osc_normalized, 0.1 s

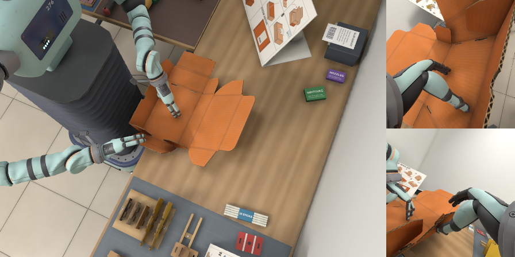R 389 -153 123, 41 65 -63, 69 23 69, 60, tips 11 3 105, 18 76 105, 3 75 105. L 398 34 14, 0 0 -100, -87 50 0, 81, tips 13 11 103, 18 -88 105, 4 -89 105. Base. Camera 808 -355 1212, -23 27 -94, 90 43 -9

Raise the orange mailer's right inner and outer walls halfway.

[0.007, 0.106, 0.046, -0.056, 0.033, -0.039, -0.44, 0.000, 0.000, 0.000, 0.000, 0.000, 0.000, 0.000, 0.000, 0.000, 0.000, 0.000, 0.000, 0.000, 0.000, 0.000, -1.00, 0.000, 0.000, 0.000, 0.000, 0.000, 0.000, 0.000, 0.000, 0.000, 0.000, 0.000, 0.000]
